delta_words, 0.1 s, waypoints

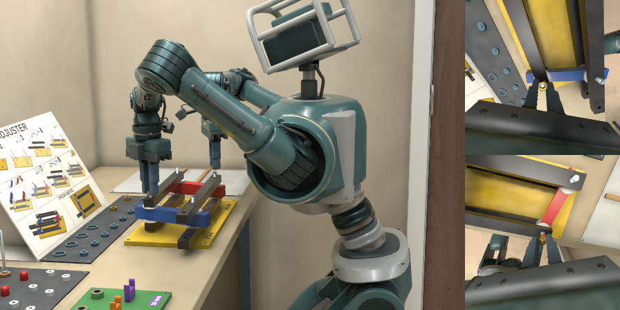R -54 384 1686, 0 100 0, -25 0 97, 16. L -202 398 1500, 0 100 0, 74 0 -67, 16. Base. Camera 516, 0 21 98, 100 2 0

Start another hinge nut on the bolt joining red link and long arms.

R left 1 down 13 tipaway 0 close 9 L down 2 cw 1 close 9 B501500500
